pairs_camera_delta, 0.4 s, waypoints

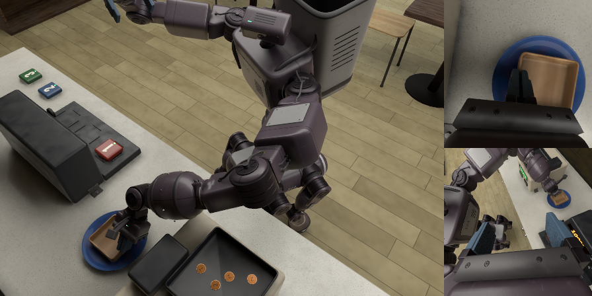R -249 -389 950, 47 88 1, -81 44 -39, 94. L -291 292 1001, -36 88 30, -80 -46 39, 3. Camera 1879, 1 -64 -76

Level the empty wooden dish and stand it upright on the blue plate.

R: position x=+0 y=+0 z=+0 | L: position x=+0 y=+1 z=+1 rotation rx=+0.0 ry=-0.2 rz=-0.1 grip=+24
